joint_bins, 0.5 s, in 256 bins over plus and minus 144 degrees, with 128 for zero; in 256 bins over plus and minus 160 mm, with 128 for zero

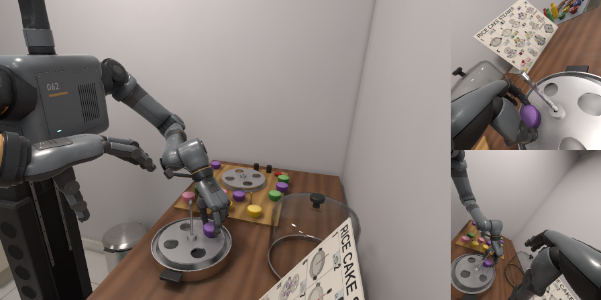R joints -7 46 35 130 109 -80 -34, 435 -290 332, 25 44 -86, 44 75 50, 96, tips 17 -13 122, 29 106 123, 6 107 125, -18 107 121. L joints 33 35 -59 109 23 -62 38, 523 -10 69, 1 0 -100, -82 57 -1, 27, tips 16 -16 124, 26 -74 125, 6 -45 64, -14 -42 57. Torso joints 762. Base. Camera 705 -627 544, -22 91 -35, 97 24 1

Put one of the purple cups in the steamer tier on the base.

128 128 128 128 128 128 128 255 128 128 128 128 128 128 128 128 128 128 128 128 127 128 128 128 128 128 128 32 129 128 127 128 128 128 128 128 128 128 128 128 128 128 128 128
